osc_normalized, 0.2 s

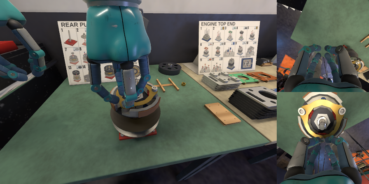R 300 -10 155, -1 0 -100, -98 -22 0, 20, tips 0 -17 123, 17 0 123, 0 17 123, -17 0 123. L 371 181 188, -1 -1 -100, 99 -13 0, 18, tips 0 15 123, 15 0 123, 0 -16 124, -15 0 123. Base. Head -9 38. Camera 162 -14 270, 78 -13 -62, -16 -99 0

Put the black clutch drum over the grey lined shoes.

[-0.001, 0.000, 0.083, 0.000, 0.000, 0.000, 0.68, 0.000, 0.000, 0.000, 0.000, 0.000, 0.000, 0.000, 0.000, 0.000, 0.000, 0.000, 0.000, 0.000, 0.000, 0.000, 0.000, 0.000, 0.000, 0.72, 0.000, 0.000, 0.000, 0.000, 0.000, 0.000, 0.000, 0.000, 0.000, 0.000, 0.000, 0.000, 0.000, 0.000, 0.000, 0.000, 0.000]
